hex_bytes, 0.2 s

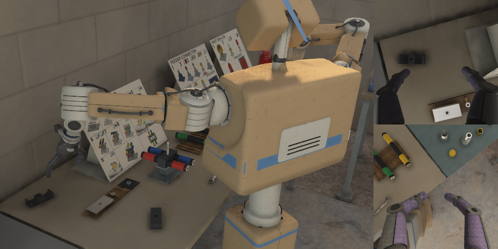R 397 652 1680, -13 94 32, 93 0 37, 35, tips 0 -26 146, 0 25 146. L -394 779 1274, -29 92 26, 66 -1 75, 105, tips 0 61 146, 0 -61 146. Base. Camera 894, 2 43 90, 100 -4 0

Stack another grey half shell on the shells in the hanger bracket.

800800800800800800BA180080080080080080086E5F99257E781F8372A1800800800800800800800800800
